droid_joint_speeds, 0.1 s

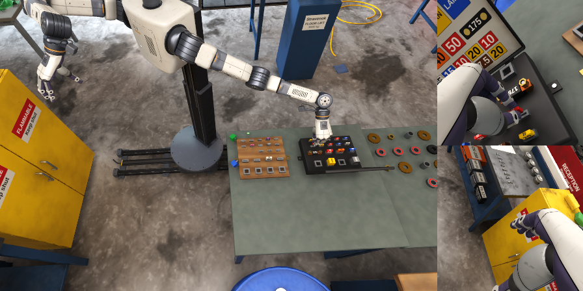R joints 113 18 -84 100 -103 93 -99, 522 19 1381, 0 0 -100, 100 0 0, 96, tips 15 -12 123, 21 106 124, 4 106 125, -13 107 122, -28 104 102. L joints -46 35 109 33 75 -70 -79, -174 791 963, 6 6 -100, -69 -72 -8, 0, tips 15 -40 125, 16 -55 126, 7 -45 63, -10 -43 56, -22 -41 51. Torso joints 892. Base. Camera 584 880 2019, -35 -36 -86, -67 74 -4

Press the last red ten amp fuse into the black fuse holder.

[0.00, 0.01, 0.00, 0.01, 0.00, 0.00, 0.00, 0.00, 0.000, 0.000, 0.000, 0.000, 0.000, 0.000, 0.000, 0.000, 0.000, 0.000, 0.000, 0.000, 0.000, 0.000, 0.000, 0.02, 0.04, 0.08, -0.22, 0.10, 0.03, -0.23, 1.00, 0.000, 0.000, 0.000, 0.000, 0.000, 0.000, 0.000, 0.000, 0.000, 0.000, 0.000, 0.000, 0.000, 0.000, 0.000, 0.000, 0.000, 0.000, 0.00]
